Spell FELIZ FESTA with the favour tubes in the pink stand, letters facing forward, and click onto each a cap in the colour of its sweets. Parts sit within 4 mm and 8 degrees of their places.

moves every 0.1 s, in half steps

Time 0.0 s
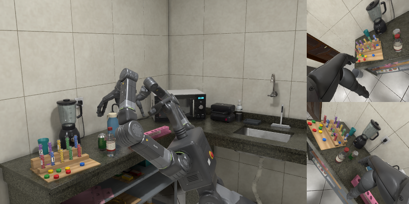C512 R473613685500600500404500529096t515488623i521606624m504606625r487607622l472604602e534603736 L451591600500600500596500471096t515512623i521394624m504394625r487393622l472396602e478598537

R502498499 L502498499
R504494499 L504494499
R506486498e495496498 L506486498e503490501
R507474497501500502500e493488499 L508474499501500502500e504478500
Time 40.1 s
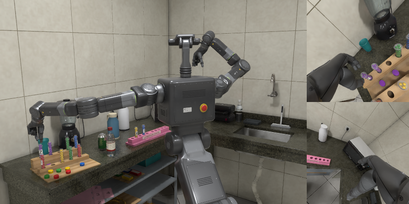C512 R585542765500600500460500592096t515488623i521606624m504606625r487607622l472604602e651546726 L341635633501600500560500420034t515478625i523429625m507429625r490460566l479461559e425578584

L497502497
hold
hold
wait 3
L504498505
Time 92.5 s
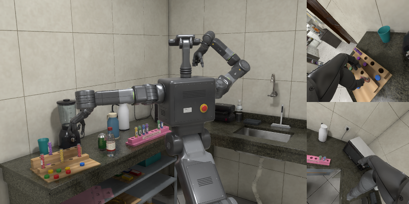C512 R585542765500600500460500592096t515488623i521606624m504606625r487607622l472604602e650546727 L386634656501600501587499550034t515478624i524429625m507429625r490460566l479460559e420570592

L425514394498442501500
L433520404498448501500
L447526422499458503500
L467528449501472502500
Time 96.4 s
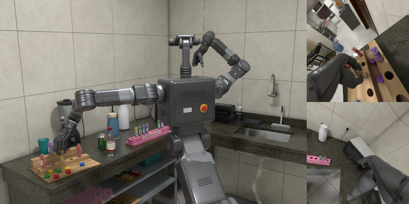C512 R585542765500600500460500592096t515488623i521606624m504606625r487607622l472604602e650546727 L371654633500600500558500582016t515471624i523440626m507439625r490460566l479460559e420571593

Lt500491498r500500497l500500497
L502496499i500503499m500503499
L502480499m499504499r500500497
L503462501503500501500t501492498i500504499m499505498r500500497l501499498
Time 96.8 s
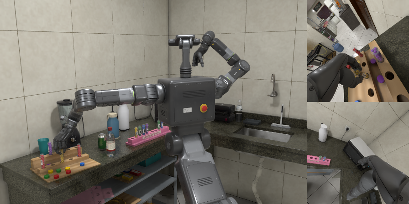C512 R585542765500600500460500592096t515488623i521606624m504606625r487607622l472604602e650546727 L371652633500600500558500582014t515469624i524440625m506439625r490460562l479460556e420571592

L503444503t501491498l501499498
L506430504500502500500i499504499m500505498r500500497l501499498
L516414517500508500500l500500498
L533404534500514500500m500505498r500499497l500500498e507496480
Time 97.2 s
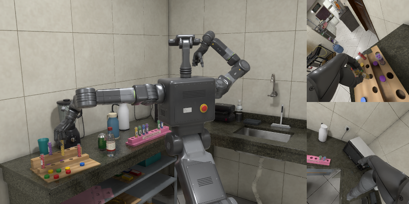C512 R585542765500600500460500592096t515488623i521606624m504606625r487607622l472604602e650546727 L373637635500600501561500580014t515469624i524440625m506439625r490460559l479459553e422567588

L554408554500522500500t501489497i499505498m500506498l500500498
L570420571500530500500t501488497i499506498r500499498l500499498
L581436584498536501500r500499499
L588448590498538501500m500507497r500499499
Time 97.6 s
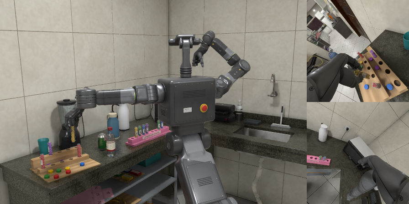C512 R585542765500600500460500592096t515488623i521606624m504606625r487607622l472604602e650546727 L387622649499600500576501565013t515468624i524441625m506439625r490459557l478459551e422568588

L591458593499538498500r500499499
L588468590499538498500
L570478573499532498500
L551488551500522500500
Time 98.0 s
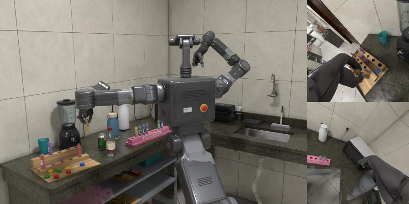C512 R585542765500600500460500592096t515488623i521606624m504606625r487607622l472604602e650546727 L402617664499600500588501547013t515469624i524441625m507439625r490458556l478458551e418571598

L539492538502516499500
L542492541502518499500e488498535
Re503498497 L559490562499526498500e486486557
L580488582499536498500e482476585
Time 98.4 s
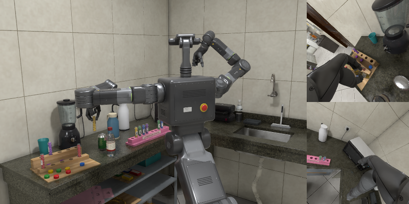C512 R585542765500600500460500592096t515488623i521606624m504606625r487607622l472604602e651546726 L413615675500600500595500531013t515469624i524441625m507439625r490458556l478458551e416570606

L592488595500540500500
L595490598500542500500
L595494598500542500500e498478613
Re500500500 L596496595499542498500e511456612
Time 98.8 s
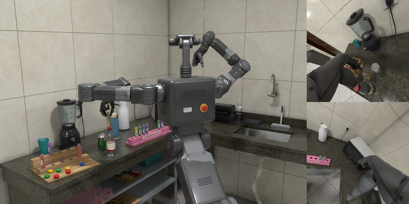C512 R585542765500600500460500592096t515488623i521606624m504606625r487607622l472604602e651546726 L432614695499600500600501502013t515469624i524441625m507439625r490458556l478458551e414567628

L596496593502540499500e521434610
L593498592502540499500e529436605
L591500593502542499500e537456604
L593502592499542498500e540478600
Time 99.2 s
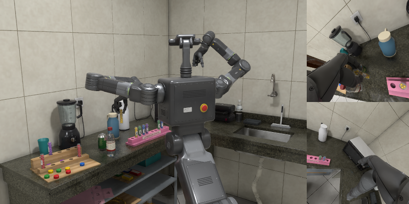C512 R585542765500600500460500592096t515488623i521606624m504606625r487607622l472604602e651546726 L451614714499600500597501474013t515469624i524441625m507439625r490458556l478458551e419555650

L593504592500540500500e543490597
L594506594502540499500e548496593
L593510592502542499500e555500588
L591510593502542499500e556506581
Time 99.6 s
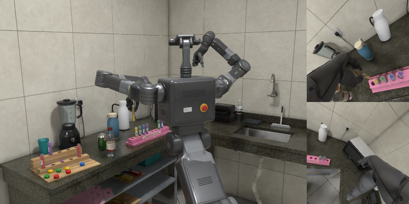C512 R585542765500600500460500592096t515488623i521606624m504606625r487607622l472604602e651546726 L468615731499600500587500451013t515469624i524441625m507439625r490458556l478458551e430554669

L590514591502540499500e558510576
L591518593502540499500e562524574
L590526589502540499500
L590534589501540497500
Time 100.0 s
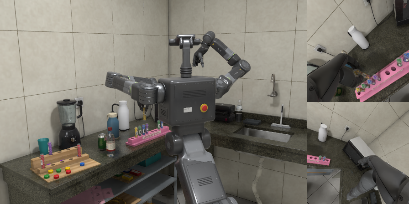C512 R585542766500600500460500592096t515488623i521606624m504606625r487607622l472604602e651546726 L489620752499600500567500426013t515469624i524441625m507439625r490458556l478458551e442557684

L584544587502540499500
L578554581502536499500
L565568565502530499500e557544540
L547574548502522499500e549544530
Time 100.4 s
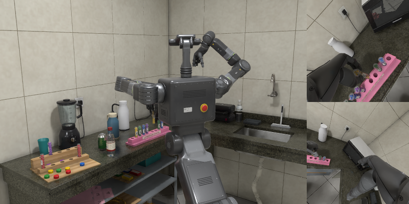C512 R585542766500600500460500592096t515488623i521606624m504606625r487607622l472604602e651546726 L503630766500600499550500413013t515469624i524441625m507439625r490458556l478458551e455566695

L524566527502514499500
L509550512
L498528501
hold
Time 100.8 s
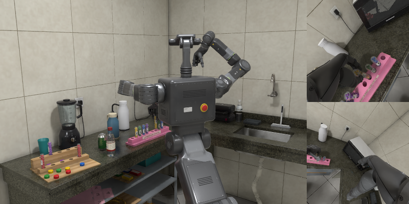C512 R585542765500600500460500592096t515488623i521606624m504606625r487607622l472604602e651546726 L507641770500600500545500410013t515469624i524441625m507439625r490458556l478458551e459572697

hold
hold
hold
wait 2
L495498493
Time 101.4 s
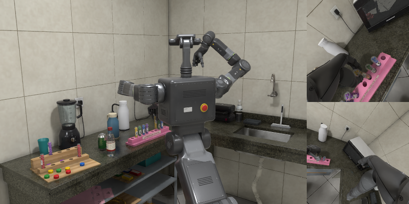C512 R585542765500600500460500592096t515488623i521606624m504606625r487607622l472604602e651546726 L507641770500600500545500411013t515469624i524441625m507439625r490458556l478458551e459572697

hold
hold
hold
hold
L502510499500498500500
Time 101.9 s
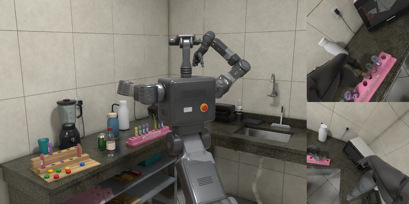C512 R585542765500600500460500592096t515488623i521606624m504606625r487607622l472604602e651546726 L506641769500600500545500411013t515469624i524441625m507439625r490458556l478458551e458572697

L502522499500496500500
L500532500
L500532500
L499534498
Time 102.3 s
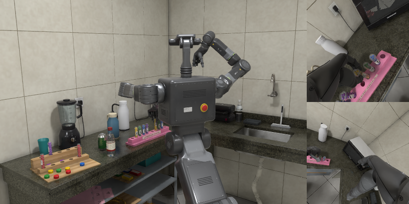C512 R585542765500600500460500592096t515488623i521606624m504606625r487607622l472604602e651546726 L507647770500600500546500411013t515469624i524441625m507439625r490458556l478458551e460576697

L499528496e508512503
L499516496
hold
L499498498
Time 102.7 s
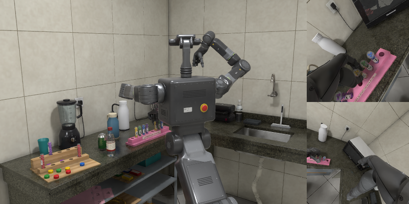C512 R585542765500600500460500592096t515488623i521606624m504606625r487607622l472604602e651546726 L507651770500600500546500411013t515469624i524441625m507439625r490458556l478458551e461578698

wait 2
Lt501494498i500503499m500504498
L499500496t500499500i500501500m500501500
L499502496t500501500i500499500m500499500
Lt500501500i500498500m500498500
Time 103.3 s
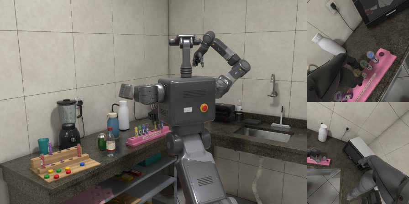C512 R585542765500600500460500592096t515488623i521606624m504606625r487607622l472604602e651546726 L507652770500600500546500411016t515471625i524440625m507438625r490458556l478458551e461578698

Lt500502500i500497500m500497500
L499494498t500502500i500497500m500497500
L499478498t500508500i500491500m500492500r500501504l500500502
L499458496502500499500t500506500i500491500l500501503
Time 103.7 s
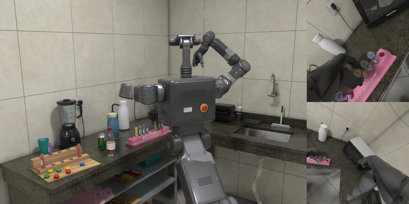C512 R585542766500600500460500592096t515488623i521606624m504606625r487607622l472604602e651546726 L507650770500600500547500411028t515475625i524433625m507432625r490459558l478459552e461578698

L493436494r500501507l501503504
L484422487l501502505
L456426466500498500500r500500504l500500503e450448473
L428438445l500500503e428452456
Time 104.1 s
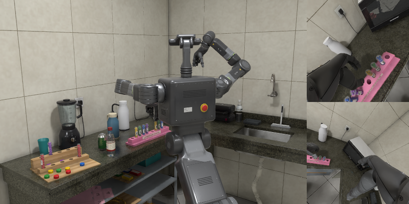C512 R585542765500600500460500592096t515488623i521606624m504606625r487607622l472604602e651546726 L503637767500600501547501412033t515478625i524429625m507429625r490459564l479461557e455570695

L406454428500496500500r500500502e409464435
L397466421e403474420
L394476418500496500500l500500501e409480412
L396482417e416482404
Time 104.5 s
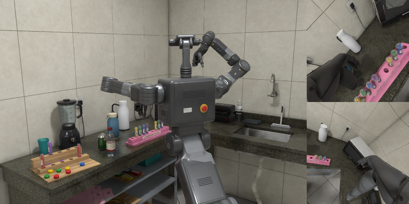C512 R585542765500600500460500592096t515488623i521606624m504606625r487607622l472604602e650546726 L481630750500600501549501413034t515478625i524429625m507429625r490459566l479461559e436564680

L396484417498496501500
L396490412
L398494412497496499500
Re498500501 L399492409500496500500e447500373
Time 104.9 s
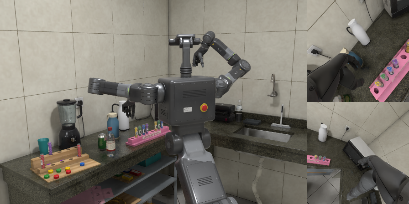C512 R585542765500600500460500592096t515488623i521606624m504606625r487607622l472604602e651546726 L460628733500600501551500414034t515478625i524429625m507429625r490459566l478461559e421563657

L399494409500496500500e457502366
L403496408e468510360
L404496407498496501500e481516357
L405498402498496501500e493518354
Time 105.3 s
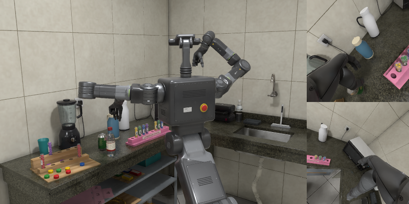C512 R585542765500600500460500592096t515488623i521606624m504606625r487607622l472604602e651546726 L440627714500600501553501415034t515478625i524429625m507429625r490459566l478461559e414564629

L409500401500496500500e506524353
L410500400500496500500
L410502400
L411502398500496500500
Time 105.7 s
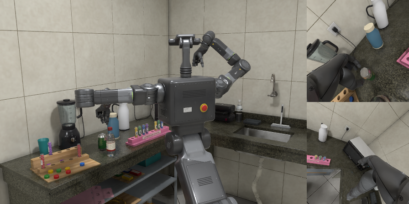C512 R585542765500600500460500592096t515488623i521606624m504606625r487607622l472604602e651546726 L422628694500600501555501416034t515478625i524429625m507429625r490459566l478461559e417570600

L413502397500496500500
L417504395498496501500e558534393
L418506397498496501500e560530403
L420508396e562528417
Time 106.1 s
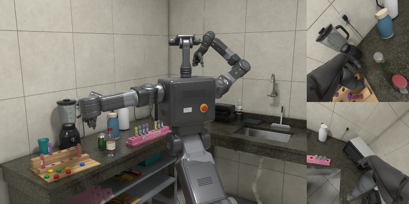C512 R585542765500600500460500592096t515488623i521606624m504606625r487607622l472604602e651546726 L405629673500600501557501418034t515478625i524429625m507429625r490459566l478461559e428576577

L420510392500496500500e562520428
L421512394e556516441
L423516393498496501500e550514452
L426520396e540508465
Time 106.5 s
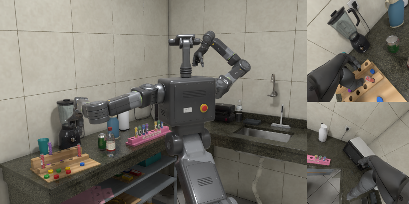C512 R585542765500600500460500592096t515488623i521606624m504606625r487607622l472604602e651546726 L390632652500600501559501420034t515478625i524429625m507429625r490459566l478461559e440580564

L432526405498498501500e534508471
L441532418500498500500e523508482
L461536447e513508490
L477532470e504508499
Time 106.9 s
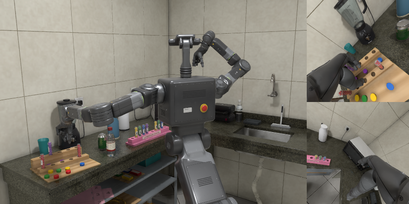C512 R585542764500600500460500592096t515488623i521606624m504606625r487607622l472604602e651546726 L379638637501600501560501420034t515478625i524429625m507429625r490459566l478461559e445581560

L491520488
hold
hold
L501498504
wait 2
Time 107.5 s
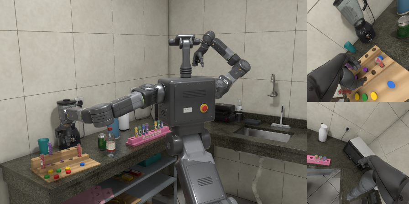C512 R585542765500600500460500592096t515488623i521606624m504606625r487607622l472604602e651546726 L379640636500600501560501420034t515478625i524429625m507429625r490459566l478461559e445582560

hold
L501498508
hold
L502500506
L501500504
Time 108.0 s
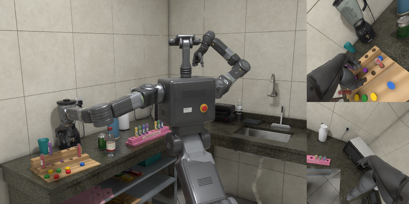C512 R585542765500600500460500592096t515488623i521606624m504606625r487607622l472604602e651546726 L379640636500600501560501420034t515478625i524429625m507429625r490459566l478461559e445582560

hold
hold
B502496500
B508485500
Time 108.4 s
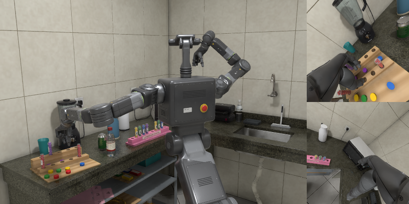C512 R585541765500600500460500592096t515488623i521606624m504606625r487607622l472604602e651546727 L379641637500600501560501420034t515478625i524429625m507429625r490459566l478461559e445582561

B516472500
B520465500
B520465500
B515474500
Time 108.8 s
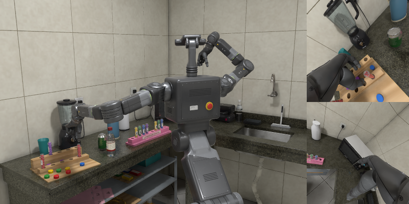C512 R597543781500600499460501592096t515488623i521606624m504606625r487607622l472604602e661547739 L391639653500600500560500420034t515478625i524429625m507429625r490459566l478461559e454582573

B507488500
hold
hold
hold
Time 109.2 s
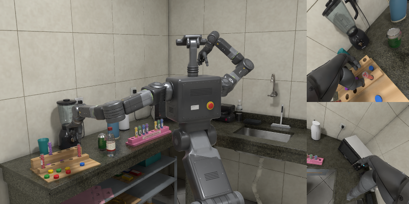C512 R595541779501600500460500592096t515488623i521606624m504606625r487607622l472604602e662545742 L390641651501600501560501420034t515478625i524429625m507429625r490459566l478461559e457582576

hold
hold
hold
hold
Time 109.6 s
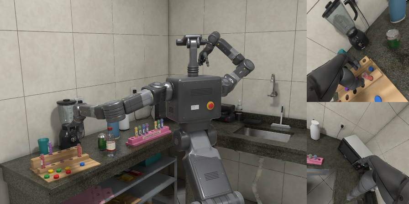C512 R597542781500600499460500592096t515488623i521606624m504606625r487607622l472604602e663546742 L391640653500600501560500420034t515478625i524429625m507429625r490459566l478461559e457582576

hold
hold
hold
L501514502
